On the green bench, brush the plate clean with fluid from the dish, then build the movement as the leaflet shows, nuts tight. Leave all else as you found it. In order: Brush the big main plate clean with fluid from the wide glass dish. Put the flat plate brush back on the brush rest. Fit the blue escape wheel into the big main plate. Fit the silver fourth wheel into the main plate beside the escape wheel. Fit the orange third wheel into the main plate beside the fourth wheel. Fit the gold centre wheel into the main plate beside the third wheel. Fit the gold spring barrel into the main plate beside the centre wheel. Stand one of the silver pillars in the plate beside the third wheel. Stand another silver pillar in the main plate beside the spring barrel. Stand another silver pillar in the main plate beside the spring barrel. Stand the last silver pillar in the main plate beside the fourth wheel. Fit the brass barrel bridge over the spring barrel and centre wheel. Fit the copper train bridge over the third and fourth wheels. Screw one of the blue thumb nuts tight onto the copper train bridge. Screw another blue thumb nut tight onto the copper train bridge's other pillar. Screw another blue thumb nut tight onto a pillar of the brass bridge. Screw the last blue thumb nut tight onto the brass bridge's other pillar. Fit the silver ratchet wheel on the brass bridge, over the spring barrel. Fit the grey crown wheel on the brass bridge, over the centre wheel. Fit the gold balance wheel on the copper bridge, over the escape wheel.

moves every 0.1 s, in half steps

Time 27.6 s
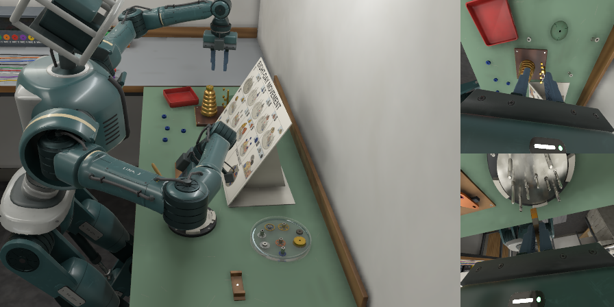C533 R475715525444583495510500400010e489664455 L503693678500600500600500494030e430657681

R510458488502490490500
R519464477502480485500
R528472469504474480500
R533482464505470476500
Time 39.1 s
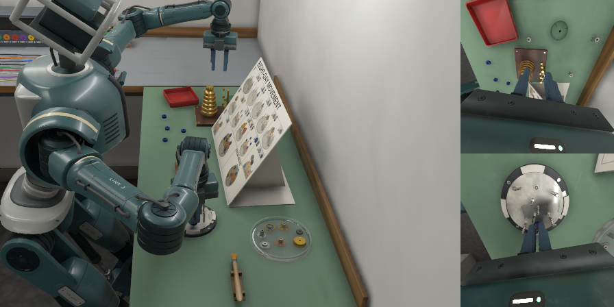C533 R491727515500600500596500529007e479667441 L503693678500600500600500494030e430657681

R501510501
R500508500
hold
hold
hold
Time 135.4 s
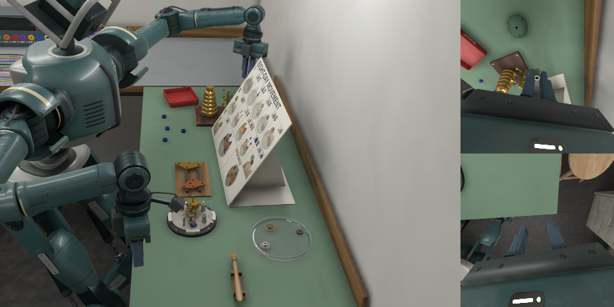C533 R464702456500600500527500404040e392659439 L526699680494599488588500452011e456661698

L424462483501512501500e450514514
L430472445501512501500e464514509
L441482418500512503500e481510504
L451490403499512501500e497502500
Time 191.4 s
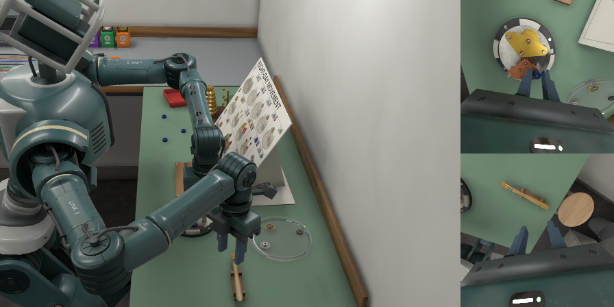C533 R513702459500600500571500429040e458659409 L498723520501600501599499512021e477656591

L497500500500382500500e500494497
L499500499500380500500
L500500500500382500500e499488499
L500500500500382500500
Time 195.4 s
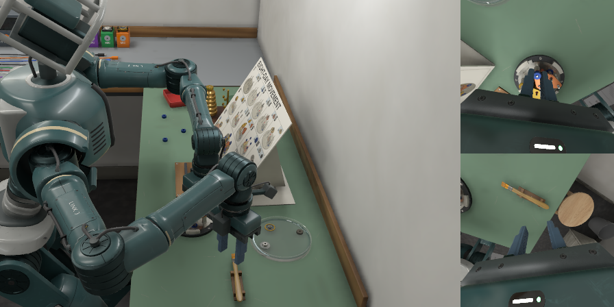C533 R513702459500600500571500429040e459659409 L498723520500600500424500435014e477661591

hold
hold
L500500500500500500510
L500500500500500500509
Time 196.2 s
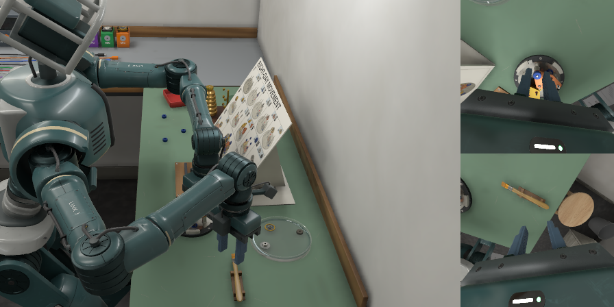C533 R513702459500600500571500429040e459659409 L498723520500600500424500435023e477661591

L500478500
L499476501500498500500
L497476506500494500500e498478507
L492474524500484500500
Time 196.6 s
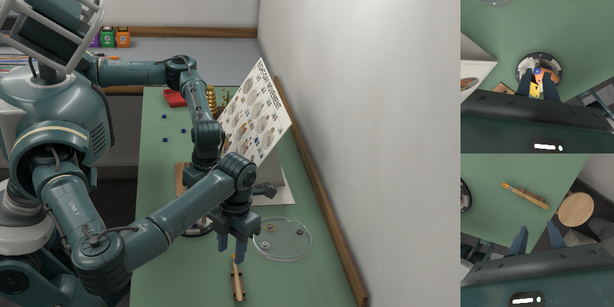C533 R513702459500600500571500429040e459660409 L498718520501600500426500433023e477657592

L486470543500472500503
L478474567500456500500
L468482587501442501500
L465488595500434503500
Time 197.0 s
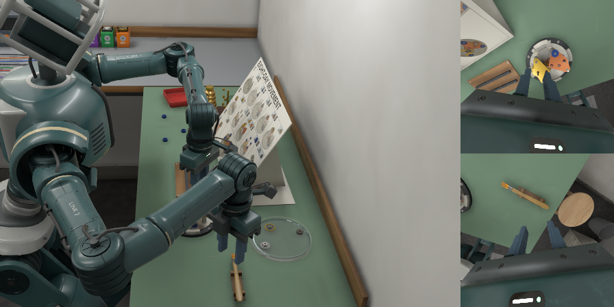C533 R513702459500600500571500429040e459660409 L493712534501600500451501413026e475654607

L465492598501432501500e466484599
L465496601501432501500
L463500602501430501500
L463504602501430501500
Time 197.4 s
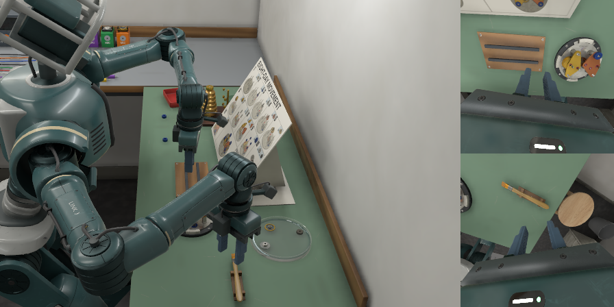C533 R513702459500600500571500429040e458659409 L485711556500600500501500400026e466652629

L463506602501432501500
L463508602501430501500e424500589
L464508599500430500500e418500579
L464510599501432501500e411506574
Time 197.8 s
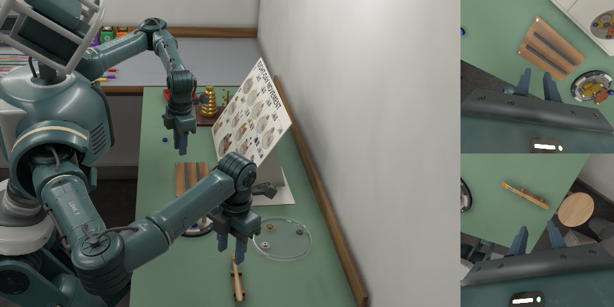C533 R513702459500600500571500429040e458659409 L477713579500600500552500415026e449652648

L465514601501432501500
L465516601501432501500
L465518598500434500500
L467522596500434500500
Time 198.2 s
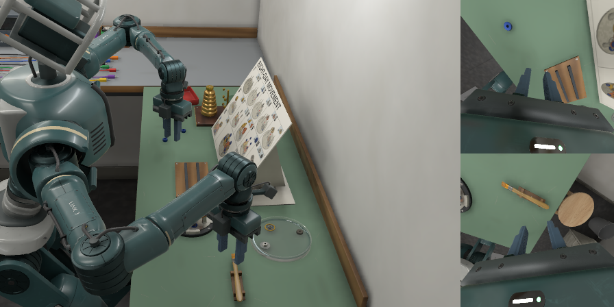C533 R513702459500600500571500429040e458659409 L469716601500600500588500452026e426656662

L467526596501434501500
L470530585501440501500
L475534573501450501500
L484532550501468501500
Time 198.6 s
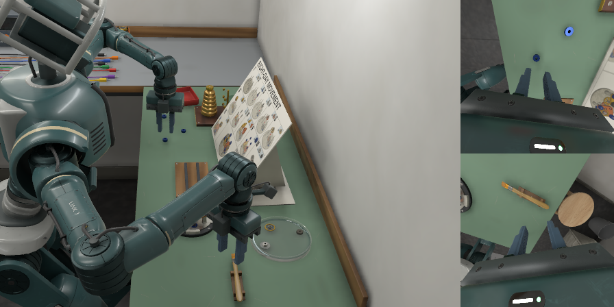C533 R513702459500600500571500429040e458659409 L462723620500600500600500496026e404661667

L492524527500484500500
L498514510
L500506503501498499500
hold
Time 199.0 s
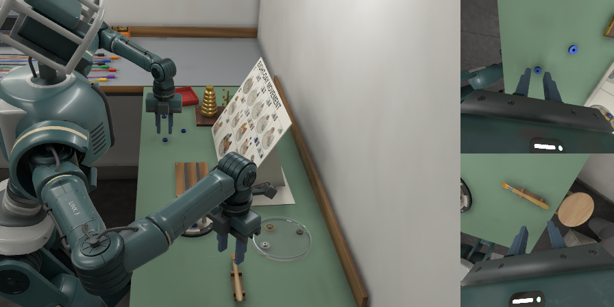C533 R513702459500600500571500429040e458659409 L461726624500600500600500504026e400662667

hold
hold
L500512497
L502524496
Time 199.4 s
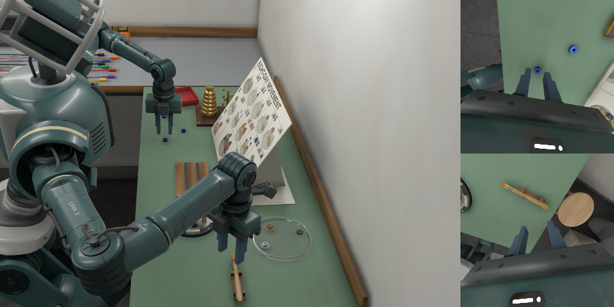C533 R513702459500600500571500429040e459659409 L461727623500600500600500504026e401662667

L503530497
L501526499
L501516499
L501506499
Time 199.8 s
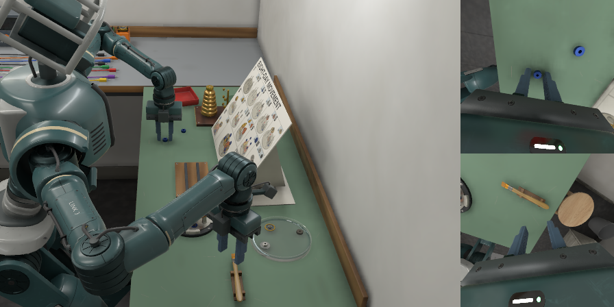C533 R513702459500600500571500429040e459659409 L461733623500600500600500504026e402663667

L500502500
hold
L500500500499500501481
L500500500
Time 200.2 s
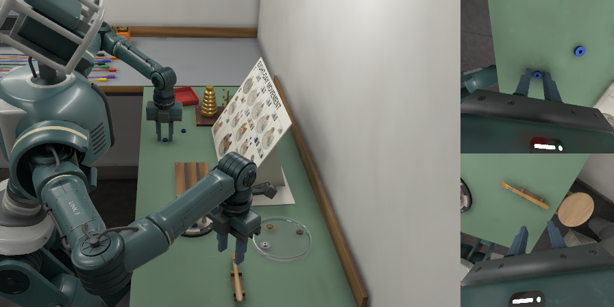C533 R513702459500600500571500429040e459659409 L461733623500600500600500504022e403663667

hold
hold
hold
hold
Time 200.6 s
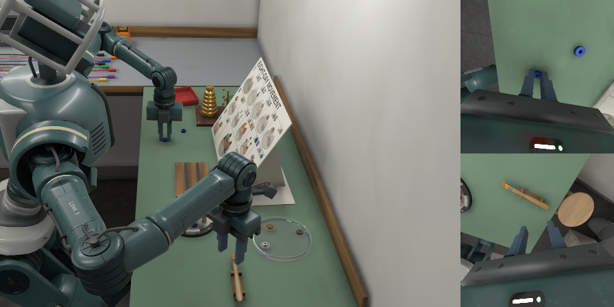C533 R513702459500600500571500429040e459659409 L461733623500600500600500504014e403663667

L500488500
L500476500
L500470500
L500468497
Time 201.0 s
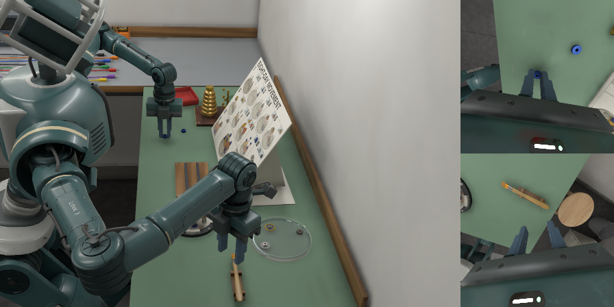C533 R513702459500600500571500429040e459659409 L461729623500600500600500504014e402663667

L502470490500494500500
L505470476500486500500
L510466452501470501500e547482495
L516464428501454501500e572474493
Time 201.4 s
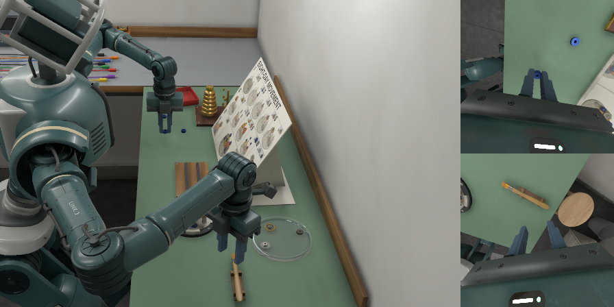C533 R513702459500600500571500429040e459659409 L463722617500600500599500516014e407660667

L519468412500444500500
L519472403499438501500
L521478402499436501500
L521482399500434500500
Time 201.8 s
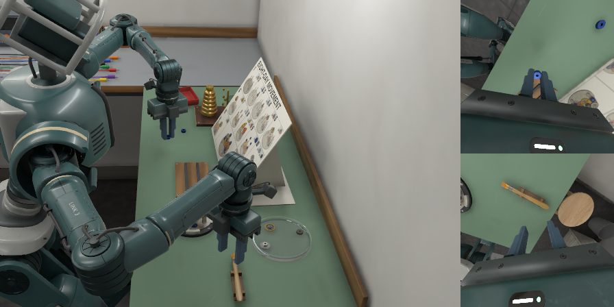C533 R513702459500600500571500429040e459660409 L467716599500600500585500553014e429655661

L521484399500434500500
L522486400500434500500e599474433
L522488400497434500500e589476423
L522490398499434499500e582480418
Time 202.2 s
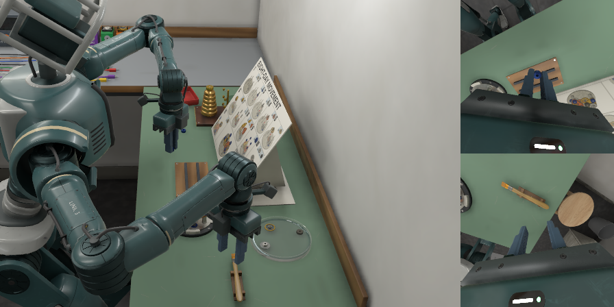C533 R513702459500600500571500429040e459659409 L472712574500600500544500590014e452650646

L522490398500432500500e576482411
L522492398500434500500e566484409
L522494398499434499500e558488403
L521498399499434499500e546488406
